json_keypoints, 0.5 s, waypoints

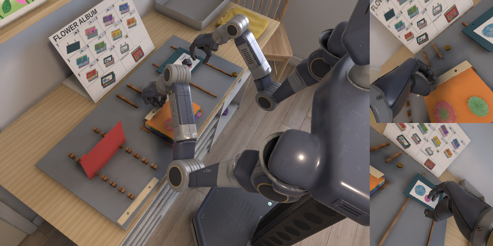R 520 -262 128, 0 0 -100, 100 -1 0, 30, tips 15 24 124, 23 69 125, 7 69 125, -10 40 66, -22 39 59. L 543 11 97, -13 -1 -99, -99 1 13, 5, tips 15 -34 124, 23 -52 124, 6 -57 126, -10 -42 58, -22 -41 52. Base. Camera 161 547 941, 24 -51 -83, -85 -53 7
{"right": {"points": [519.3, -262.1, 248.3, 494.9, -261.6, 128.2, 544.5, -262.1, 128.4], "thumb": [14.8, 24.3, 124.2], "index": [23.5, 68.9, 125.3], "middle": [6.5, 68.9, 125.1], "ring": [-9.8, 40.2, 65.9], "little": [-21.6, 39.4, 59.3]}, "left": {"points": [558.8, 12.4, 215.8, 530.5, 11.0, 98.5, 555.3, 10.8, 95.2], "thumb": [14.8, -34.3, 124.0], "index": [22.7, -51.5, 123.8], "middle": [5.9, -57.0, 126.1], "ring": [-10.4, -41.6, 57.6], "little": [-21.8, -41.2, 52.1]}, "base": [0.0, 0.0, 0.000]}

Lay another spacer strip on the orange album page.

{"right": {"points": [519.5, -261.9, 248.3, 495.1, -261.4, 128.2, 544.7, -261.9, 128.4], "thumb": [14.5, 24.9, 124.4], "middle": [6.5, 68.8, 125.6], "ring": [-9.9, 40.2, 65.5], "little": [-21.4, 39.5, 59.4]}, "left": {"points": [557.7, 12.5, 208.8, 532.4, 10.6, 91.0, 552.2, 10.4, 88.5], "thumb": [15.6, -40.0, 122.2], "index": [22.7, -51.4, 123.7], "middle": [6.2, -52.9, 123.9], "ring": [-10.6, -41.8, 57.5], "little": [-21.0, -39.8, 53.3]}, "base": [-0.1, -0.3, 0.000]}
